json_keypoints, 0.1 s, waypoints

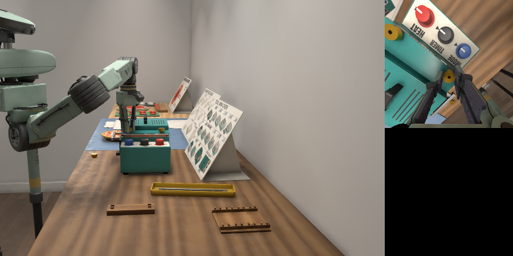R 474 273 174, 0 0 -100, -40 -92 0, 24. Base. Camera 1199 -1028 473, -32 93 -20, 94 33 2
{"arm": {"points": [473.7, 273.2, 293.9, 482.8, 293.7, 173.9, 465.4, 253.2, 173.8]}, "base": [0.0, 0.0, 0.000]}

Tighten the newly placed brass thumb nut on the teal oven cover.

{"arm": {"points": [473.2, 272.5, 294.2, 489.6, 284.5, 174.3, 457.7, 260.7, 174.1]}, "base": [-0.3, 0.3, 0.000]}
